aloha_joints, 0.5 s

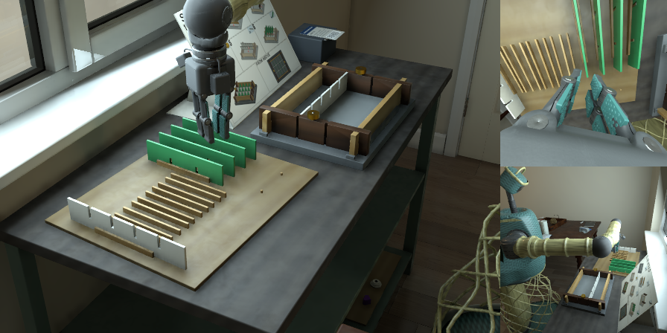R joints 93 23 86 91 93 87 -57, 778 36 143, -1 0 -100, -83 -56 1, 20. Torso joints 591. Camera 633 1177 754, 5 -85 -52, -100 -6 0
[1.622, 0.402, 1.494, 1.580, 1.628, 1.522, -0.988, 0.18, 0.591]

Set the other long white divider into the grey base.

[1.598, 0.092, 1.509, 1.130, 1.623, 1.533, -1.459, 0.18, 0.590]
